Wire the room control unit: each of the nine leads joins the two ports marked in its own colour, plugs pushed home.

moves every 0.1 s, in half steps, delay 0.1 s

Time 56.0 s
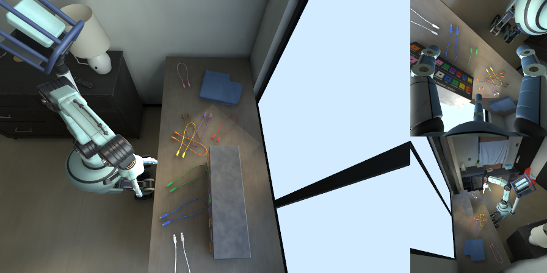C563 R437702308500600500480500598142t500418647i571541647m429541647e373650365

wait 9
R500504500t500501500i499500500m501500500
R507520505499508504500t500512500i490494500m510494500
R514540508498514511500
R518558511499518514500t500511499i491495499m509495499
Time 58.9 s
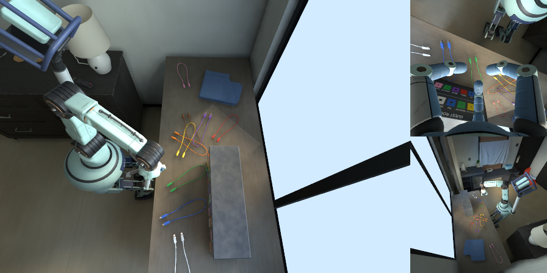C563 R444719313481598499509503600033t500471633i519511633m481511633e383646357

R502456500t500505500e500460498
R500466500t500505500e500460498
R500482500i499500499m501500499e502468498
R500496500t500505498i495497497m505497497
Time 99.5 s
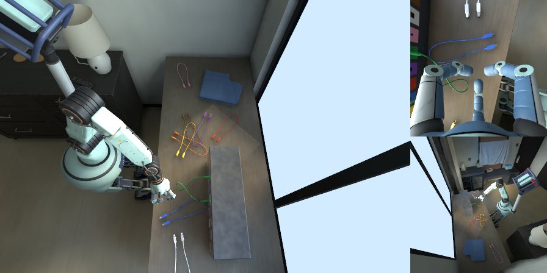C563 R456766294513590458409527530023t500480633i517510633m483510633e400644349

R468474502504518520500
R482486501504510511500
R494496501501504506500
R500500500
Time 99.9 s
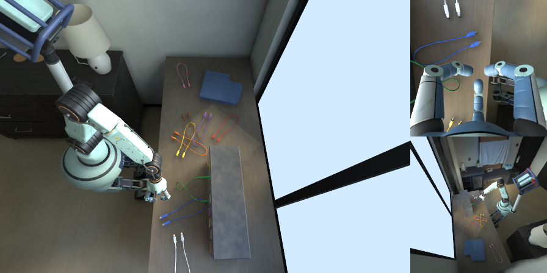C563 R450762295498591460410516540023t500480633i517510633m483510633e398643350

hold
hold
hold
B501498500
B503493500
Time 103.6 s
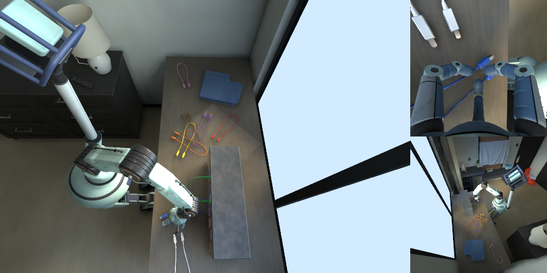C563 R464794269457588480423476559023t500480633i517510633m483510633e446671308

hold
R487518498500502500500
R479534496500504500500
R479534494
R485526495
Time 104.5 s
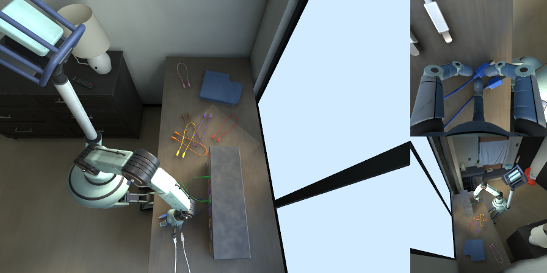C563 R460801268457588480424477561023t500481632i518510631m483510633e448674306

R498510500i497498501
Rm504497500
R500510498t500504500i496499501m505497500
Rt500504500m505497500
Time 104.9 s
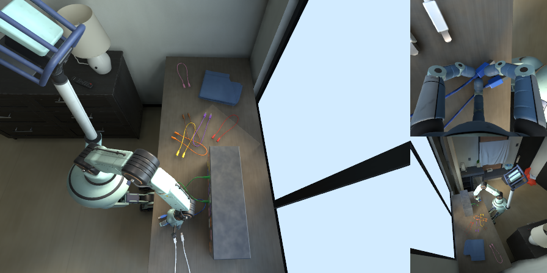C563 R460801268457588481424476561018t500485633i518509631m486508633e448674306

Rt500504500
Rt500504500i501501502m501499500
Rt500502498i497498500m505497497
Rt500506496i492496497m509494493
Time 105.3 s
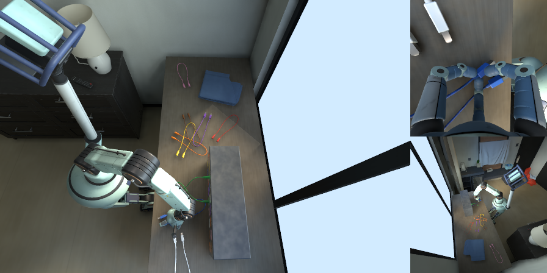C563 R460801267457588480424476561014t500489633i518510631m489507634e448674306

Rt500508493i488493494m512492490
Rt500508494
R498502500i491495496
R498496500i495497500
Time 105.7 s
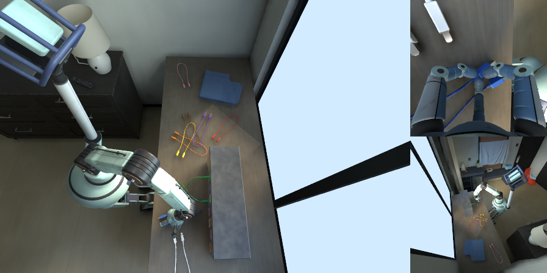C563 R460802268457588480424477561010t500489632i513507627m490507633e448674306

R498488498i497498501
R500482500t500504498i501501503m506494496
R500480500i501501503
R502480500t500505497m507494495
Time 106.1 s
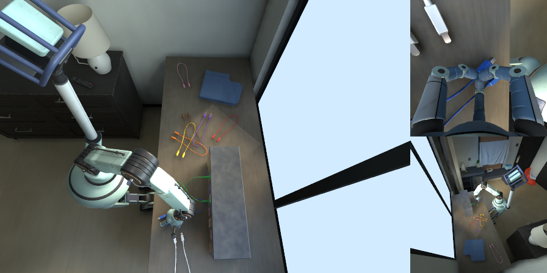C563 R460799267457588480424476561003t500491631i508504626m493507632e447673306

R500482500i500500501
R500486500
R500492500
hold
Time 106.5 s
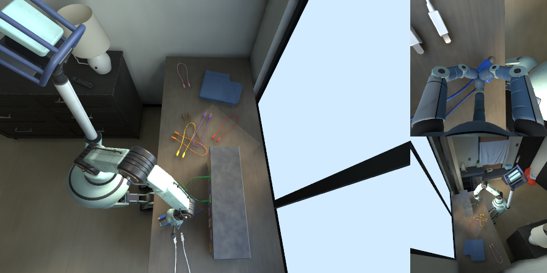C563 R460795267457588480424477561003t500491632i509505628m493507633e445670307

hold
R498470500502508500500t500506496i499500500m508493493
R496444503504518499500t500507496i499499500
R494450503506522499500
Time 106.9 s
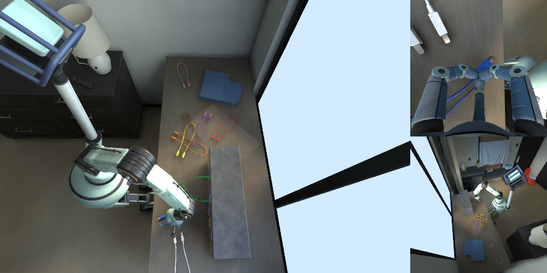C563 R460793268457588482425476562003t500491632i508505627m493507633e444669307

R496472503506522499500t500508496i497499500m510492492
R498482500506520501500t500507496i498499500m509492493
R496486503506520501500
R496486503506522499500t500507495m510491492
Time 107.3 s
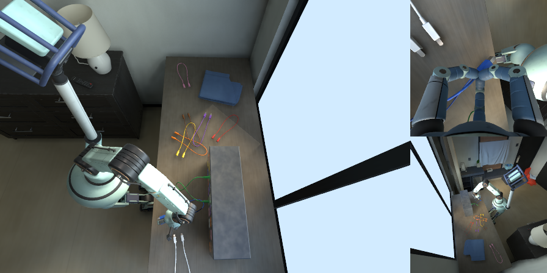C563 R459785269455589494437473573002t500492633i508504628m493507633e440665306

R496484503506522499500i498499500
R496486503506520501500
R496486503506520501500
R496484503506522501500
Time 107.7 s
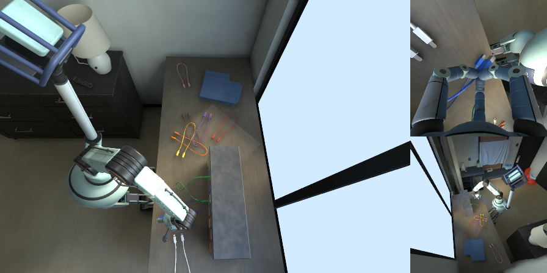C563 R458782270455589505449470581002t500492633i508504628m494507634e438664304

R498484502508522499500
R498486502508520499500
R496484503506520501500
R497484505506520501500
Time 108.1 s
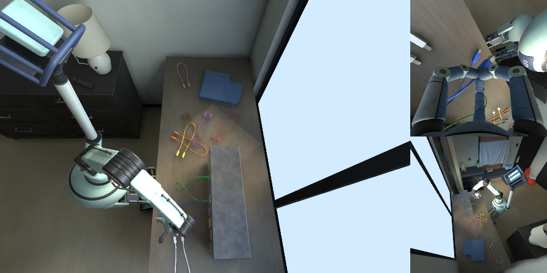C563 R458778271458589517462466586002t500492633i508504628m494507634e436663301

R498484502506520499500
R498484502508520499500
R496484503508522499500
R496486503508522499500
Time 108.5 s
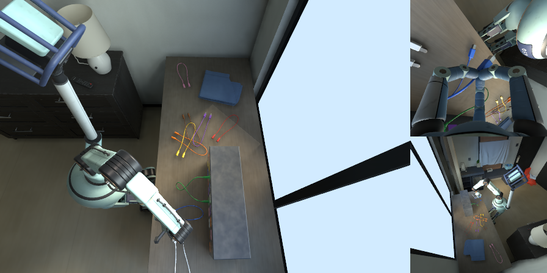C563 R457775272461588526474462589002t500492633i508504628m494507634e435663300

R497484505506520499500
R496484503506520499500
R496484503508520499500
R498486502508520497500
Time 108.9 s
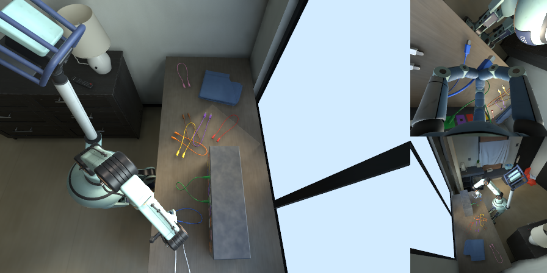C563 R457771273468587537489458590002t500492633i508504628m494507634e431661297

R499486504508520497500
R497484505506522499500
R496484503506522499500
R498484502508520497500
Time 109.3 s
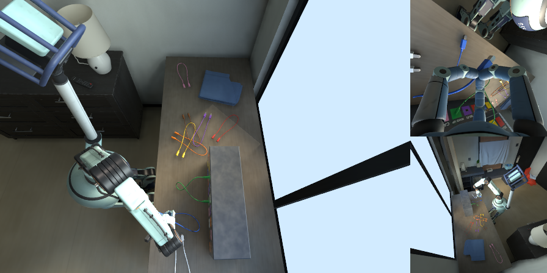C563 R457768274476586546502453588002t500492633i508504628m494507634e428659296

R498484502508520497500
R498484502508520499500
R496486503508520499500
R497486505508520497500
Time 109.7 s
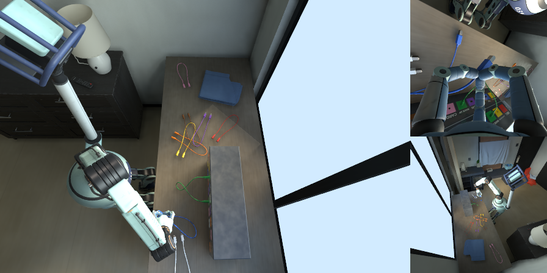C563 R456765274484584552513449585002t500492633i508504628m494507634e426658295

R498484502506520497500
R498482502506520497500
R498484502508520499500
R498484502508520499500
